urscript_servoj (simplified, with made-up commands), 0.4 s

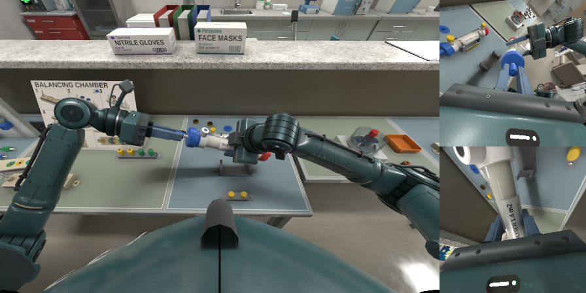R joints 51 35 -62 126 39 -78 -12, 442 -30 204, 52 41 -75, -85 13 -52, 39. L joints 23 37 -11 117 96 -78 165, 417 114 277, 13 -89 -43, -87 -31 38, 17. Torso joints 427. Base. Head 0 48. Camera 108 0 573, 67 0 -74, 0 -100 0
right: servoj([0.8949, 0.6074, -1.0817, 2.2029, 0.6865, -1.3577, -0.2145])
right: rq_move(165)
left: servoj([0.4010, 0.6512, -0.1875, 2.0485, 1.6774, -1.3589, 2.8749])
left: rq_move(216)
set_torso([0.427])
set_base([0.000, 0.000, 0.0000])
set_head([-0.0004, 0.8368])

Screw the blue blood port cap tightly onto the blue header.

right: servoj([0.8953, 0.6081, -1.0808, 2.2046, 0.6869, -1.3585, -0.2141])
right: rq_move(188)
left: servoj([0.4058, 0.6349, -0.2130, 2.0471, 1.6516, -1.3448, 2.8779])
left: rq_move(224)
set_head([-0.0026, 0.8360])
